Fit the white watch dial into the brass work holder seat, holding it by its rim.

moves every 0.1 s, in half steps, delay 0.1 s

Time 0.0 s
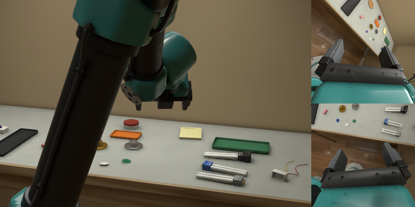C516 R503575516494566574600501508094 L377561527527558577581444514094

hold
R494504508498500501500
R485512519494500502500
R476524535491498505500
R467532546489498506500
R458540560485500505500
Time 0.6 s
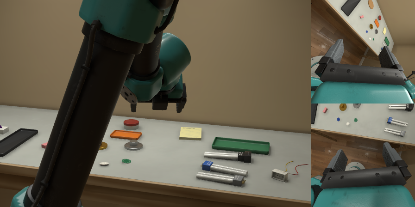C516 R499579522492570571600503508094 L377561527527558577581444514094

R451544564485502505460
R449552569485502505460
R450554568484504503460
R454554565486504502461
R453556563486506502500
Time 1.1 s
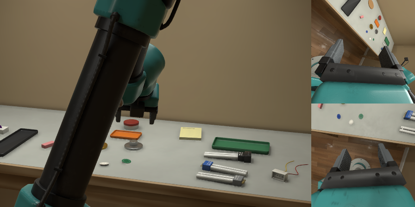C516 R486592540490579560600508505067 L377561527527558577581444515094

R453560563485508500500
R454556561487506500500
R457560562487508500500
R458562560489510497500
R456566560491510497500
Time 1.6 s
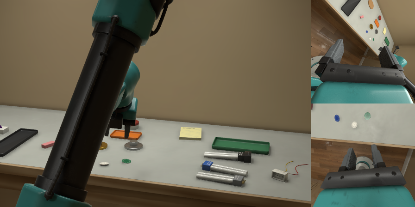C516 R474609557494587550600509497042 L377561527527558577581444514094

R458566558491510497500
R464558551493510498500
R469550541495508497500
R476540531495506497500
R482528523497506499500
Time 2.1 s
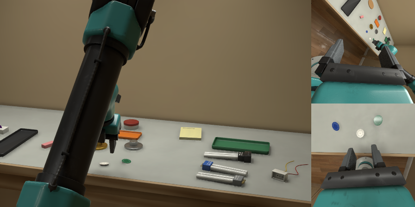C516 R464625571500590543599505488042 L377561527527558577581444514094

R490516514
R496508508500502500500
R499504503
hold
hold
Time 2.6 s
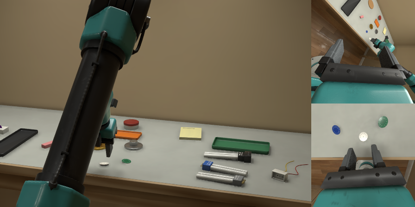C516 R462628573502591542599505485042 L377561527527558577581444514094

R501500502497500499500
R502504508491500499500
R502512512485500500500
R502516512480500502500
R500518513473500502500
